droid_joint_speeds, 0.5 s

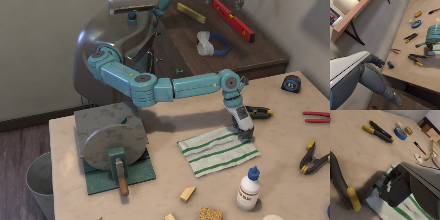R joints -58 145 81 66 77 -81 72, 710 -290 11, -9 17 -98, 77 -61 -17, 0, tips 17 39 106, 19 55 107, 7 44 67. L joints 159 -5 -82 40 94 -105 47, 534 -6 354, 0 0 -100, -100 0 0, 96, tips 15 12 123, 21 -106 124, 4 -106 125. Torso joints 137. Camera 784 -1177 902, -28 68 -67, 93 38 -1

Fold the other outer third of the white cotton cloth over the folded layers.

[-0.01, 0.04, 0.02, -0.06, -0.11, -0.03, 0.15, 0.91, 0.000, -0.017, 0.001, -0.001, 0.016, 0.001, -0.001, 0.000, 0.005, 0.00, -0.01, 0.00, -0.01, 0.00, 0.00, -0.01, 0.00, 0.000, 0.000, 0.000, 0.000, 0.000, 0.000, 0.000, 0.000, 0.000, -0.001]
